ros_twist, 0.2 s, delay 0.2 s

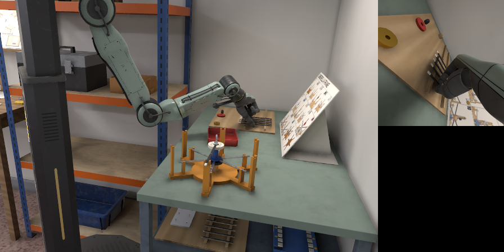R 736 -96 29, 42 -28 -86, 72 68 13, 0, tips 19 46 148, 22 66 150, 8 52 80, -13 49 71. Base. Camera -207 -1142 470, 47 82 -32, 87 -49 3

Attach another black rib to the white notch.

twist: {linear: {x: 0.000, y: 0.000, z: 0.054}, angular: {x: 0.00, y: 0.00, z: 0.00}}
gripper: {position: 0.000}
thumb: {thumb_x: 0.000, thumb_y: 0.000, thumb_z: 0.000}
index: {index_x: 0.000, index_y: 0.000, index_z: 0.000}
middle: {middle_x: 0.000, middle_y: 0.000, middle_z: 0.000}
ring: {ring_x: 0.000, ring_y: 0.000, ring_z: 0.000}
cmd_vel: {linear: {x: 0.000, y: 0.000}, angular: {z: 0.00}}
